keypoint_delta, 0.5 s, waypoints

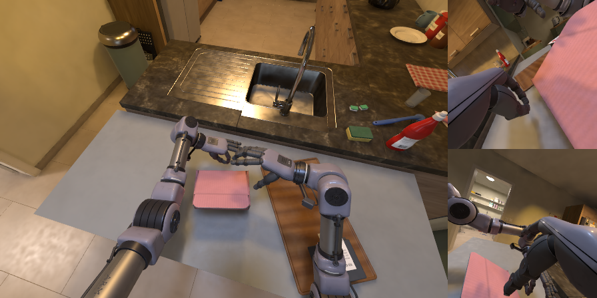R 69 507 227, -72 70 4, -60 -64 48, 96, tips 15 -12 123, 26 106 124, 5 106 126, -16 106 122, -40 102 103. L 9 680 363, 36 93 -10, -93 36 5, 36, tips 17 -40 124, 21 -51 123, 5 -131 118, -18 -127 113, -43 -116 92. Base. Head 0 58. Camera 1597, 0 85 53, 100 0 0

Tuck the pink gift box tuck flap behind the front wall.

R448512490500501499500501499t500501500i500500500m500500500l500500500 L523543474515495501486506502t501495499i500504499m500500500r499500500l499499499 B500500500
